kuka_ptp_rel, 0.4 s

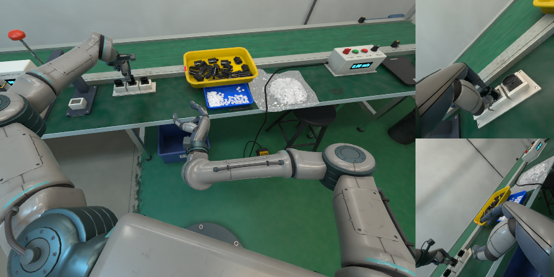R joints 77 10 75 115 -50 106 -24, 464 196 149, 53 85 -5, 85 -53 -2, 58, tips 14 11 122, 24 84 123, 6 84 123, -9 32 78, -18 32 71. L joints 104 65 67 65 64 59 -166, 645 539 77, -2 3 -100, -91 -42 0, 0, tips 16 -35 121, 16 -66 123, 7 -33 70, -8 -29 64, -17 -31 56. Torso joints 680. Camera 117 19 573, 52 15 -84, 28 -96 0

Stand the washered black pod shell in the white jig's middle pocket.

R: GRIP(58.0)
L: PTP_REL {A1 -1.11, A2 0.12, A3 0.17, A4 -0.11, A5 0.73, A6 -1.68, A7 0.88}
